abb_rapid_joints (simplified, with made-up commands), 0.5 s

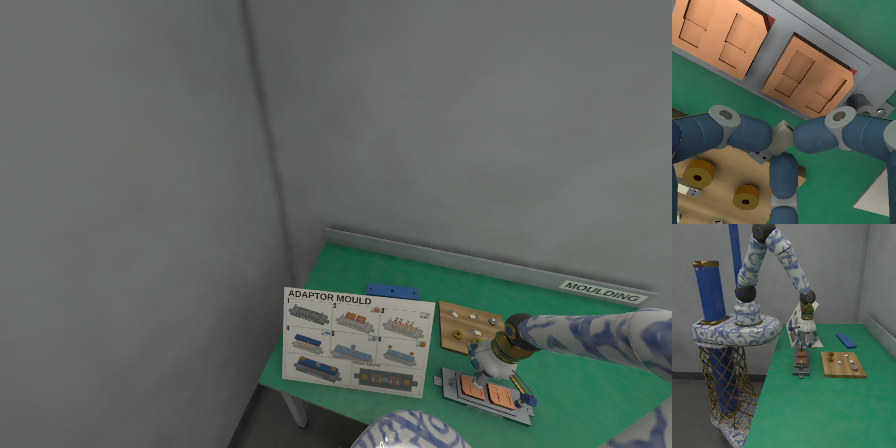R joints 39 33 34 129 -39 28 -76, 408 -59 82, 1 0 -100, -21 98 0, 15, tips 0 -16 132, 13 7 131, -14 8 133. Torso joints 577. Base. Camera 15 192 813, 68 37 -63, 48 -88 0
MoveAbsJ [38.9,32.8,33.6,128.9,-39.4,28.1,-76.2], v10, fine, tool0;
g_MoveTo 15.2;
Set_thumb [0.0,-16.4,132.0];
Set_index [12.9,7.3,131.3];
Set_middle [-13.6,7.8,132.9];
Set_torso [577.3];
Set_base [0.0,0.0,0.0];

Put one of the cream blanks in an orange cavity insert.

MoveAbsJ [34.4,34.1,28.9,135.8,-49.9,20.6,-77.5], v150, fine, tool0;
g_MoveTo 12.1;
Set_thumb [0.0,-15.1,131.3];
Set_index [12.9,6.3,131.3];
Set_middle [-11.7,6.2,131.7];
Set_base [0.0,-0.1,0.0];
